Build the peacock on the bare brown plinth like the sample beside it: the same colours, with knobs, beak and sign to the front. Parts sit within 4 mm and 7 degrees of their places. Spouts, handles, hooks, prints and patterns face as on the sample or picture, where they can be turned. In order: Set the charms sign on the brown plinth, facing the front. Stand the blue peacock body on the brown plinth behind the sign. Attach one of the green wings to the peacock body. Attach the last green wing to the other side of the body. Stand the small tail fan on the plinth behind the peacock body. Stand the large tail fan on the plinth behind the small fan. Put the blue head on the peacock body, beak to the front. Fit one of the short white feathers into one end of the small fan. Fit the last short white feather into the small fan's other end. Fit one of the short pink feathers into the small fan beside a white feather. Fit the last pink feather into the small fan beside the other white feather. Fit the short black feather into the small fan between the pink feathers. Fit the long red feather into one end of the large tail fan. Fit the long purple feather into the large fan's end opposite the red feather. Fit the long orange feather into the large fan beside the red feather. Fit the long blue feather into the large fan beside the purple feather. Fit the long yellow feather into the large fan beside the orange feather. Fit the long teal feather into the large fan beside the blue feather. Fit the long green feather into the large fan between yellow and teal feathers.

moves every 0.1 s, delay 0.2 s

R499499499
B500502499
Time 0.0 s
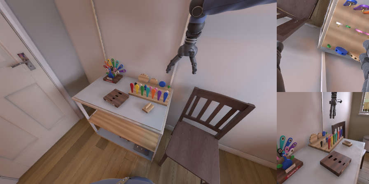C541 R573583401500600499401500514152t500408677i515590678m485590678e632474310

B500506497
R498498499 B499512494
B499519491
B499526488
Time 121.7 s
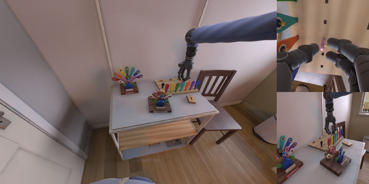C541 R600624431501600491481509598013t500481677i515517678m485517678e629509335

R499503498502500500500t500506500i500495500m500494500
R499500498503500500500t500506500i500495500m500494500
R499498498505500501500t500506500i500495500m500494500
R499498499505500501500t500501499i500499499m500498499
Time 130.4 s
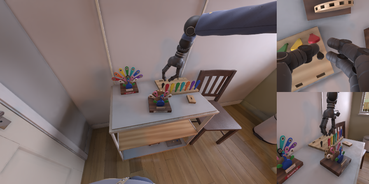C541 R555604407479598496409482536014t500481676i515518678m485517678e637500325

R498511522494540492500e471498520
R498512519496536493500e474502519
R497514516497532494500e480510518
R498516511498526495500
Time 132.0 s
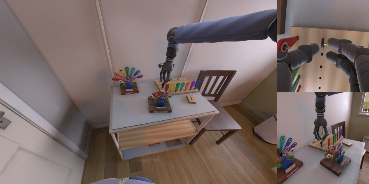C541 R554620422493600495481504598014t500481676i515518678m485517678e622508339

R499506499t500504500i500497500m500496500e499504502
R499502499502500500500i500496500
R499500498504500501500t500504500i500496500m500496500
R499498498505500501500t500504500i500496500m500495500
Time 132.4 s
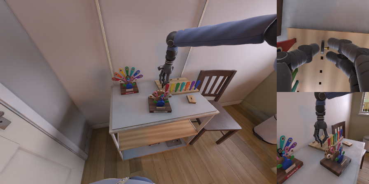C541 R554625421493600495481504598012t500482676i515517678m485517678e622511340

R500498498505501501500t500504500i500496500
Rt500502500i500496500m500495500
Rt500502499i500498499m500498499
Rt500508496i500494497m500494497
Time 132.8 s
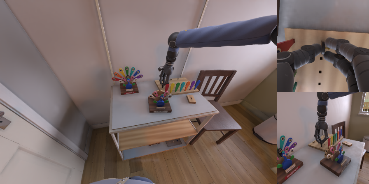C541 R554626421492600501481498598003t500487677i515513678m485512678e627511338

Rt500514493i500491495m500491495
Rt500515493i500490495m500490495
Ri500490496m500490496
R499499499
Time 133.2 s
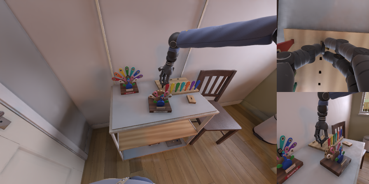C541 R554626421492600502482497598000t500488676i515511677m485511677e627511337

R500499499
Rm500489496
hold
hold
R499493499
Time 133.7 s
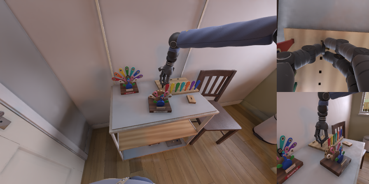C541 R554626421492600502482497598000t500488676i515512677m485511678e628511337

R499486499500499500500
R498478499500496499500
R498472497501490499500e494482496
R496468493501479498500
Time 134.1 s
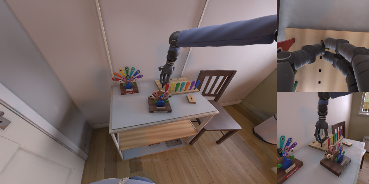C541 R554622421492600502480497598000t500488676i515512677m485511678e627509336

R496466488501469497500
R493469483501461497500e491472491
R492473479501457497500e492471489
R491478477501455497500e492473489
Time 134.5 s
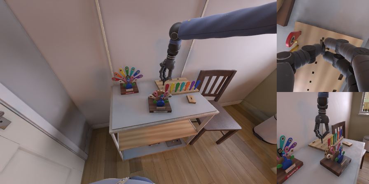C541 R553610418494600501449496586000t500488676i515512677m485511678e625497332

R490482476501455497500e492475489
R490485475500455497500e492477490
R490486475499455498500e492479490
R490489475499455498500e492481491
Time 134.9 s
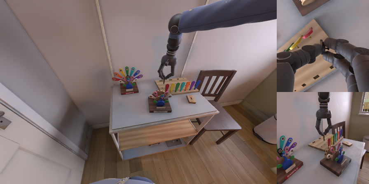C541 R550602410497600501411497545000t500488676i515512677m485511678e623488328

R490490475499455498500e491481491
R490491474498455498500e490480491
R489492474498455498500e490481491
R488493473498456498500e490482490
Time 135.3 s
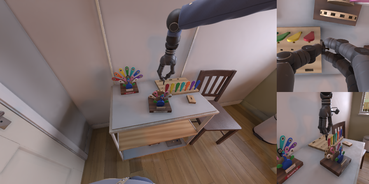C541 R546597398500600499404500473000t500488676i515512677m485511678e618476322

R489494472498456498500e491483490
R489496471497457499500e491484491
R489497471496459499500e492485492
R489501473496464499500e492489494
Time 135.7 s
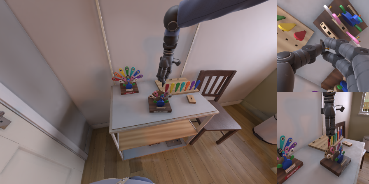C541 R542595387504600498439501421000t500488676i515512677m485511678e615468317

R491504476497470499500e494493496
R493509481498476500500e496498500
R495512486498480500500
R497513492498486500500
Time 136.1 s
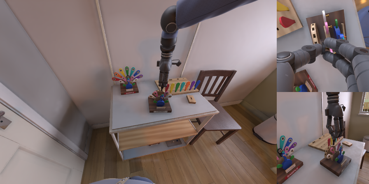C541 R539596378506600496479497402000t500488676i515512677m485511678e612464315

R498509497499492500500
R498504499500496500500
hold
R498499499500500500500
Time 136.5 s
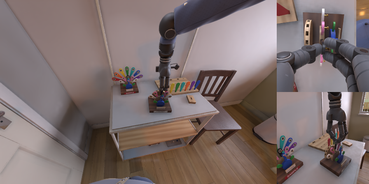C541 R538601374507600495500495400000t500488676i515512677m485511678e611465316

hold
hold
hold
hold
hold
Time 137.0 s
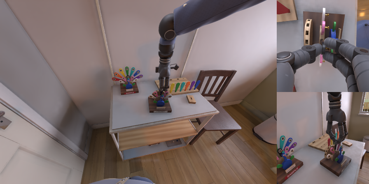C541 R538602374507600495502495400000t500488676i515512677m485511678e610465317

hold
R498500500499499500500
R498501500498498500500
R498502499497498500500
R499502499497498500500
R499502499
R499502499
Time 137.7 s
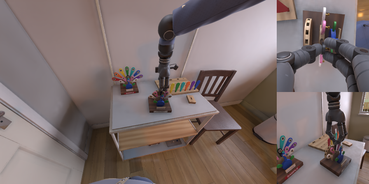C541 R538603374507599492504492400000t500488676i515512677m485511678e609466318

R499502499
R499502499
R499502499
R499502499
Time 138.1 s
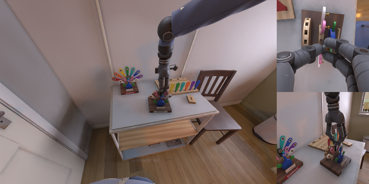C541 R538604374507599491505491401000t500488676i515512677m485511678e609466319

R499501499
hold
hold
R499502499
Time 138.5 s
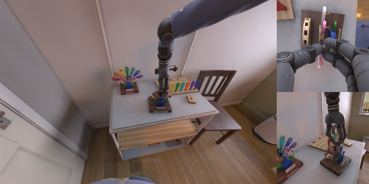C541 R538605374507599491505491401000t500488676i515512677m485511678e609467320

R499505499
R499506500
R499506500
R499506499
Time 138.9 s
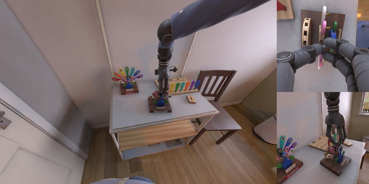C541 R538607374507599491505491401000t500488676i515512677m485511678e609468321

R499505499m500488495
R499504499
hold
R499503499
